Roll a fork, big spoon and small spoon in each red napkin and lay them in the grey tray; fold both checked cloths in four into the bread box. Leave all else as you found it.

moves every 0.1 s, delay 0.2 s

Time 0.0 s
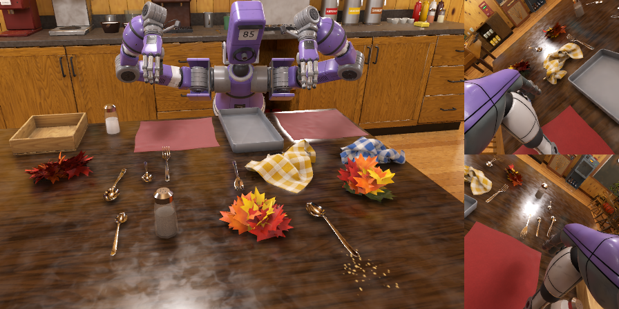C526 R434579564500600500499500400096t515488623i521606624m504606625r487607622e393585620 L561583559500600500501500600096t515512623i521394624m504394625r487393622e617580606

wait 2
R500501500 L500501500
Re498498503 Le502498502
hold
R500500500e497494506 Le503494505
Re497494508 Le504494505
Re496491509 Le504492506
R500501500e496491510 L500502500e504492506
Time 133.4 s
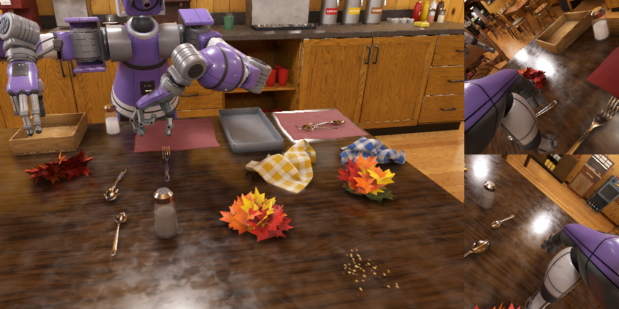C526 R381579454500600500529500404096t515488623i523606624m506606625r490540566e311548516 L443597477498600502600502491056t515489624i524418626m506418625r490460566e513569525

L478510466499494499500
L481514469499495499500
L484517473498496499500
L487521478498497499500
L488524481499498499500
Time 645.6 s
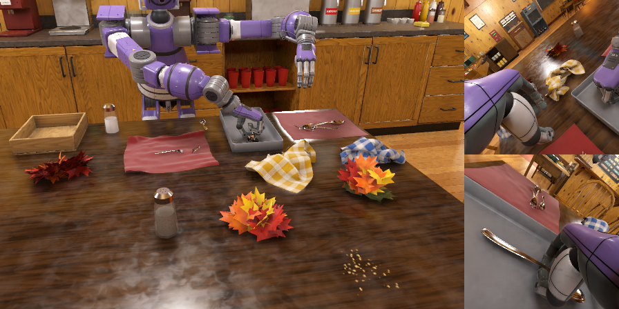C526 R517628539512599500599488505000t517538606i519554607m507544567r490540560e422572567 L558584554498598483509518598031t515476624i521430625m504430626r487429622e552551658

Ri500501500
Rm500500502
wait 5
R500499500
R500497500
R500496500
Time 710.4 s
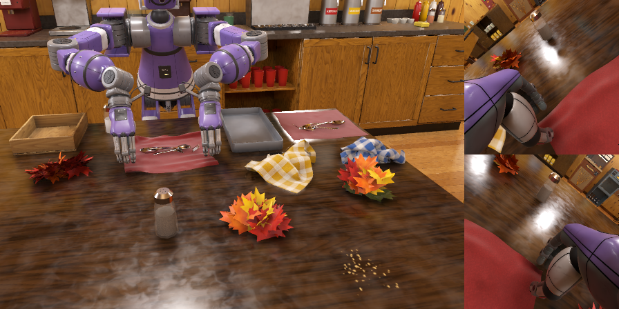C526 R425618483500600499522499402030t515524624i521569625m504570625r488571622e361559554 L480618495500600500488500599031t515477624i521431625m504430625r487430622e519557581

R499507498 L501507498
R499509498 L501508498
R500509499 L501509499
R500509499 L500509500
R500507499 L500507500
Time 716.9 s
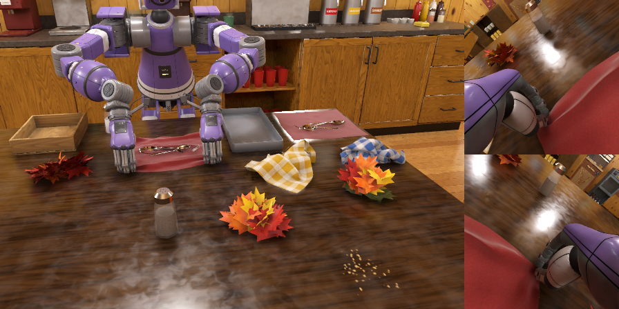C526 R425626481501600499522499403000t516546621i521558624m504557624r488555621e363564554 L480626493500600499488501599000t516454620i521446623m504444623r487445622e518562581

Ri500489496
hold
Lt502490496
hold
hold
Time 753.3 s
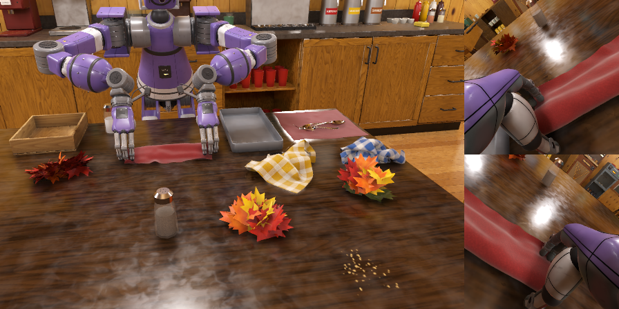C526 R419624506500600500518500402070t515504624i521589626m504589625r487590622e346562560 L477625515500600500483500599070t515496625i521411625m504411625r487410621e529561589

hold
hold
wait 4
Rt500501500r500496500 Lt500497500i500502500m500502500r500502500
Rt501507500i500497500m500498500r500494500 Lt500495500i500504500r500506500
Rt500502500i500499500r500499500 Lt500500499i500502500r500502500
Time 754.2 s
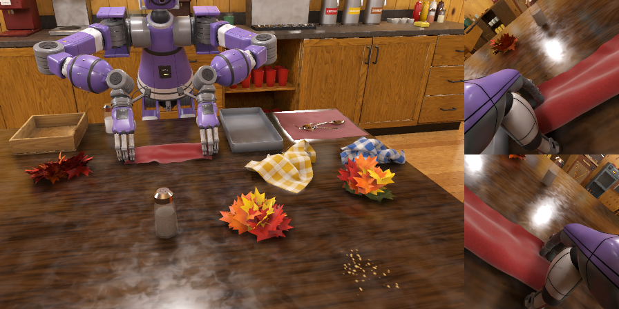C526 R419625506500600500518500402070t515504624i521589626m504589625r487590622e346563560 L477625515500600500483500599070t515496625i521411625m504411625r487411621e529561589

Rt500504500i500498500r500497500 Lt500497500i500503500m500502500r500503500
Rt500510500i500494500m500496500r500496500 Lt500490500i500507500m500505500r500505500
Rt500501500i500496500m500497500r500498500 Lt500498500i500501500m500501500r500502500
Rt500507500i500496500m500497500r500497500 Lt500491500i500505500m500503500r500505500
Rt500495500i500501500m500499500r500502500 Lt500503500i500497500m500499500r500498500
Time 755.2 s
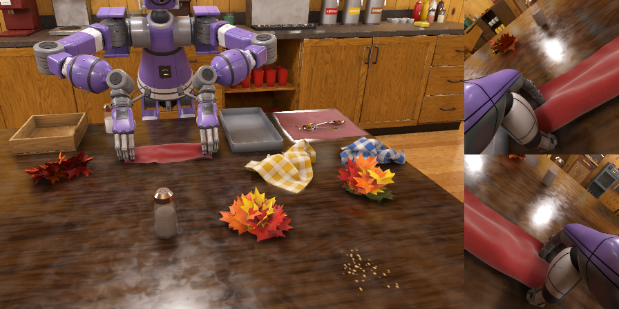C526 R419625506500600500518500402055t515512625i521583626m504583625r488582622e346563560 L477625515500600500483500599055t515488625i521418625m504417625r487419622e529561589

Rt500504500i500497500m500498500r500497500 Lt500495500i500504500r500503500
Rt501510498i500493499m500495499r500495500 Lt500489498i500507499m500505499r500504500
Rt501511498i500492499
Rt501514497i500491498m500494499r500495500 Lt501485497i500509499m500507499r500505500
Rt500507499i500495499r500495499 Lt501493499r500505500
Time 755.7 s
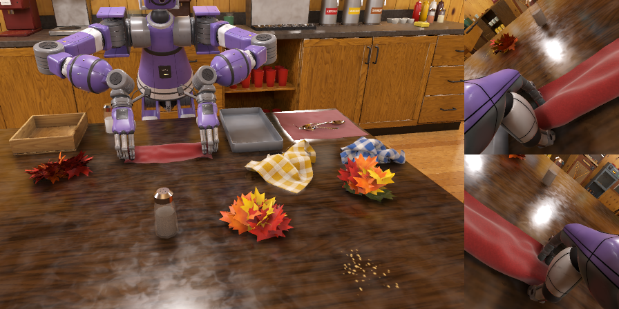C526 R419625506500600500518500402045t515519624i521578625m504579625r488577622e346563560 L477625515500600500483500599045t515481624i521423625m504420625r487423622e529561589

Ri500496500m500496500 Lm500505500r500505500
Rt499499501r500496500 Lt500501501r500505500
Rt500503500i500496500m500496500r500497500 Lm500503501r500504500
Rt500502500r500496500 Lt499502501r500503500
Rt500509498i500494499m500495500 Lt500497500i500504500m500503500r500502500
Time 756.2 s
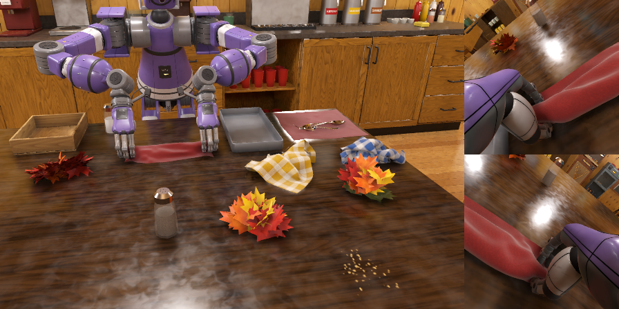C526 R419625506500600500518500402026t516529623i521569625m504572624r488569622e346563560 L477625515500600500483500599025t516470623i521431624m504428624r488431622e529561589

Rt500509498i500494499m500496500r500497500 Lt500493498i500506499m500504499r500502500
Rt501516495i500490498m500494499r500497500 Lt501486496i500509499m500506499r500502500
R500501500t501512496m500495499r500497500 Lt501485495i500509498m500506499r500503500
Rt501511496i499492498m500494499r500497500 Lt501485495i499510498m500506499r500503500
Rt500507498i499493498r500496500 Li499508498m500505499r500504500
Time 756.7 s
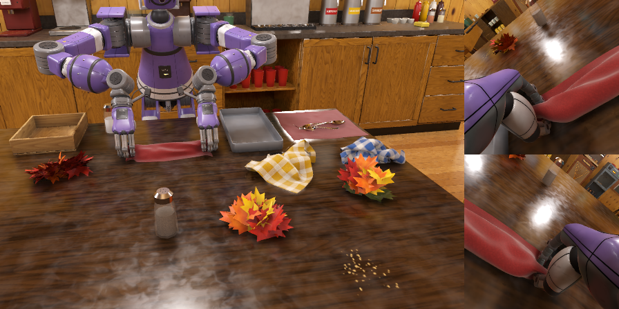C526 R419625506500600500518500402006t516541620i521560623m504564624r488564621e346563560 L477625515500600500483500599010t516462621i521438624m504434624r488435622e529561589

Rt500508498m500496500 Lt501491497i500508498m500504499
Rt501509497i500492498m500496499r500497500 Lt501490496i500509497m500504499r500503500
Rt501510496i500491498m500496499r500497500 Li500510497m500504499r500503500
Rt501511495i500489497m500495498r500497500 Lt501489495r500503500
Rt501512495m501495499 Lt501488495i499511496m500504499
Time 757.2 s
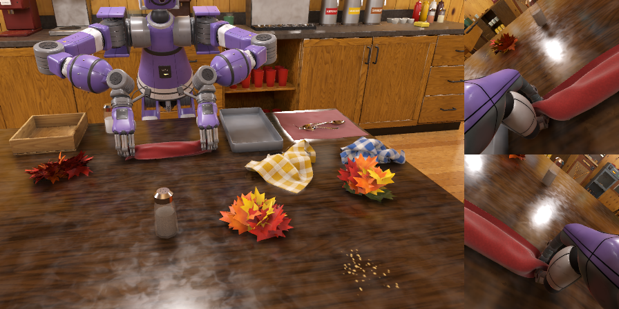C526 R419625506500600500518500402001t516544620i520559624m504560624r488560621e346563560 L477625516500600500483500599001t517456620i521440624m504440623r488440622e529561589

Rt501513495i500489496m501495499r500498500 Li499512496r500502500
Lt501487495m501504499
Ri499488496m500495498r500498500
Rt501514494m500494498 Li500513496r500501500
Lt501486494m500505498r500501500
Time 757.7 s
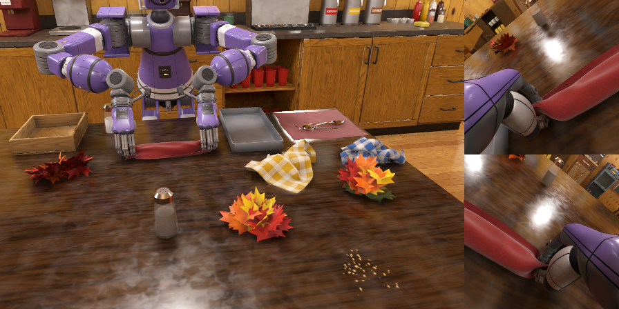C526 R419625506500600499518500402000t517544621i521559624m504559624r488556621e346563560 L477625516500600500483500599000t517456620i520440625m504441624r488443622e529561589

Rr500499500
Rt501515494i500487496m500494498 Li499514495r500501500
Lt501485494r500501500
Ri500487495r500499500
Rt501516493i499486495m501493498 Lm500505499r500501500
Rr500499500 L500501500
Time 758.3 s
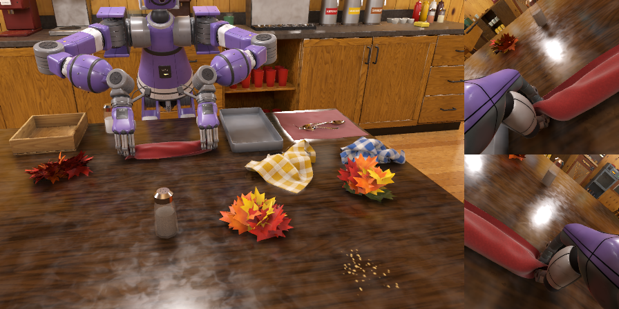C526 R419625506500600499518499402000t517544621i521558625m504558624r488554621e346563560 L477625516500600500483500599000t517456621i521441625m504442624r488445622e529561589

Rr500499500 Lt501485493i499515494r500501500
Ri499485494m500493497r500499500 Lt501484493m500506498
Rt501517492 Lr500501500
Rr500499500
R499501500 L500500500i499516495
R499500500 L500499500
R499499500 L500497500
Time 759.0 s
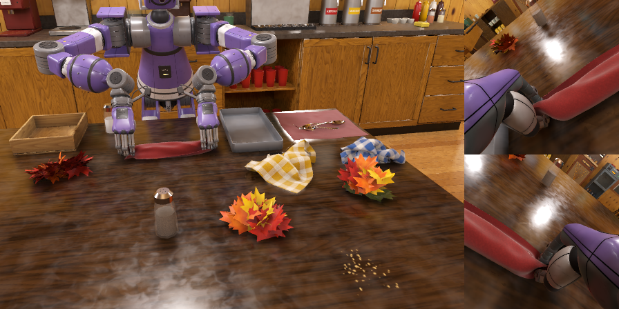C526 R419625506500600499518499402000t516544622i520558625m504557625r488553621e346563560 L477625516500600500483500599000t517456621i521440625m504443625r488446622e529561589

R500497500 L500496500t501482492m501506497r500501500
R500496500 L500495499i500516493
R500495500 L500495499
R500495500 L500495500r500501500
R500495500 L500495500t501482492i499517494
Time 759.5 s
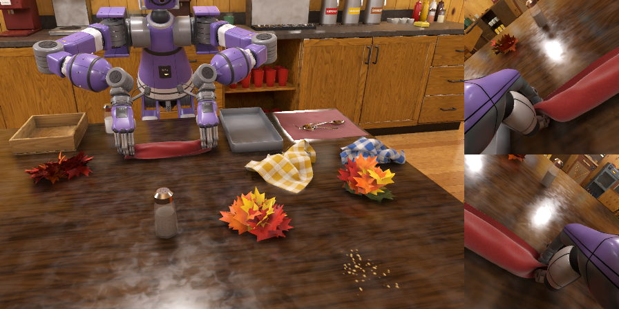C526 R419623506500600500518500402000t516544622i520558625m504557625r488552621e346562560 L476624516500600500483500599000t516457622i520441626m504444624r488447622e529560589

R500495500 L501495500
R500495500 L500495500
R500495500 L500495500e500494499
R500494500 L500494500
R500494500e501495499 L500494500
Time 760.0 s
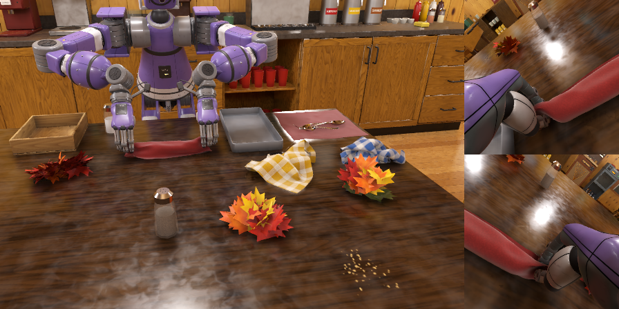C526 R419621506499600500518500402000t516544622i520558625m504557625r488552621e345561560 L477621516500600500483500599000t517456622i521441626m504444624r488448622e529559589

R500493500e501494499 L500492500
R500492500e499495500 L500492500
R500492500e499495500 L500492500
R500492500 L500492500
R500493500 L500493500
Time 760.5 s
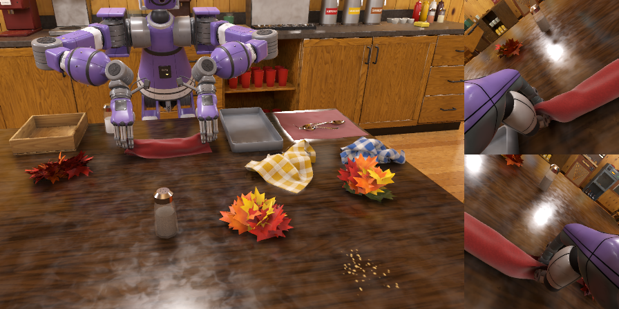C526 R419618506499600500518500402000t516544622i520558625m504557625r488552621e345559560 L477618516500600500483500599000t517456622i521441626m504444624r488448622e529557589

R500493500 L501494500
R500495500 L501495500
R500497500 L500497500
hold
hold
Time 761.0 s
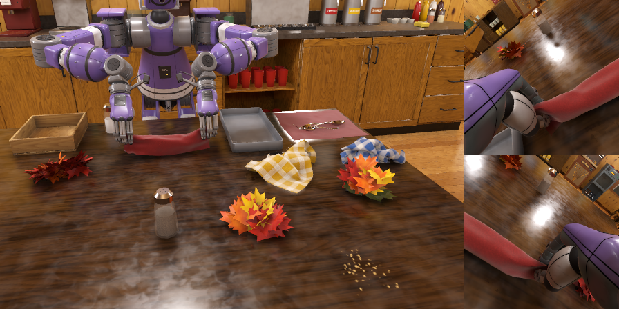C526 R419614506500600500518500402000t516544622i520558625m504557625r488552621e345557560 L477614515500600500483500599000t517456622i521441626m504444624r488448622e530555589

hold
R500499500 L500499500
R500498500 L500497500
R500495500 L500495500
R499494500 L501494500
R499492500 L501492500
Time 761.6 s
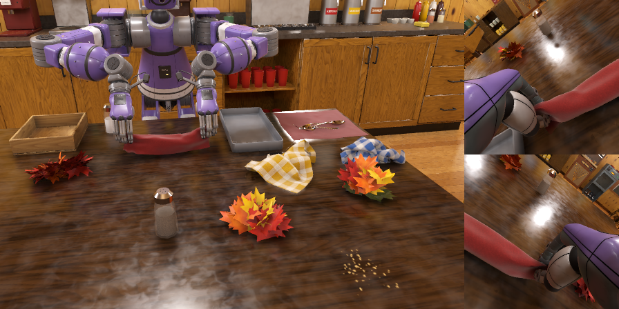C526 R419613506500600500518500402000t516544622i520558625m504557625r488552621e345557560 L477613515500600500483500599000t517456622i521441626m504444624r488448622e530555589

R500491500 L500491500
R500491500 L500491500
R500491500 L501491500
R500491500 L501491500
R500491500 L500491501
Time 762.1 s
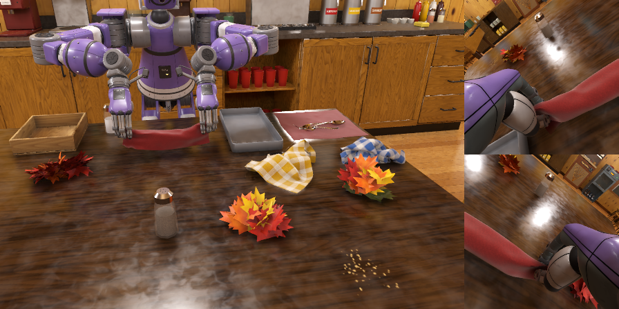C526 R419609506499600500518500402000t516544622i520558625m504557625r488552621e344555560 L477609515500600500483500599000t517456622i521441626m504444624r488448622e530553590

R499491500 L500491501
R499491500 L500491500
R500492500 L500492500
R500493500 L500493500
R500495500 L501495500
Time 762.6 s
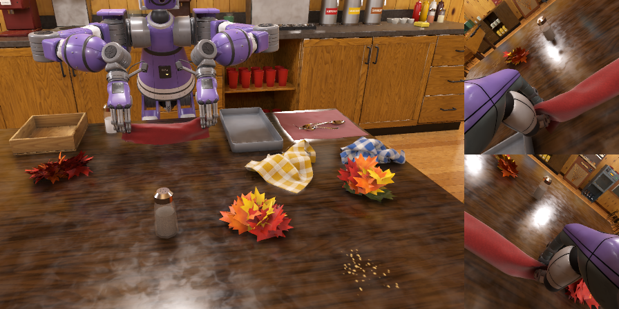C526 R418604506500600500518500402000t516544622i520558625m504557625r488552621e344553560 L477604516500600500483500599000t517456622i521441626m504444624r488448622e530551590

R500497500 L501497500
R500498500 L500499500
hold
hold
hold
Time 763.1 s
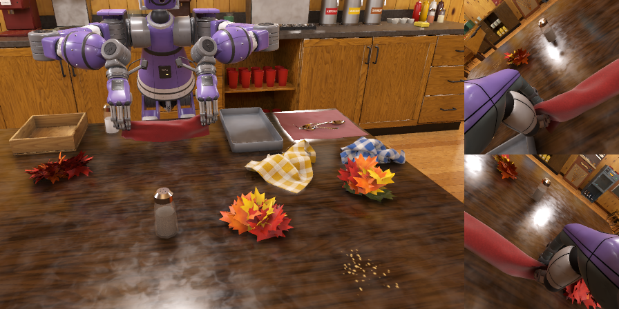C526 R419602506500600500518500402000t516544622i520558625m504557625r488552621e344552560 L477603516500600500483500599000t517456622i521441626m504444624r488448622e530551590

B500500504
B499498514
B498497522
B499497521
hold
B500500503
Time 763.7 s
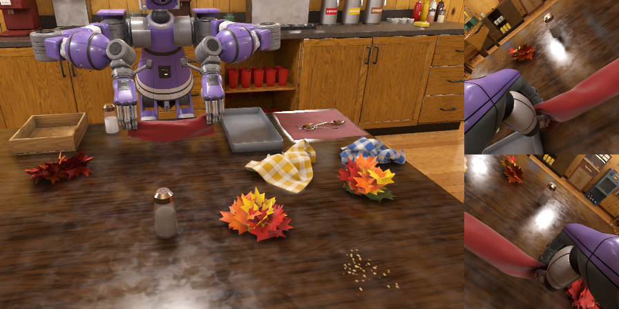C526 R424602506500600500522500402000t516544622i520558625m504557625r488552621e347552558 L482603518500600500479500598000t517456622i521441626m504444624r488448622e532551594

B500500501
B499500504
B499499506
B499499508
B500499510
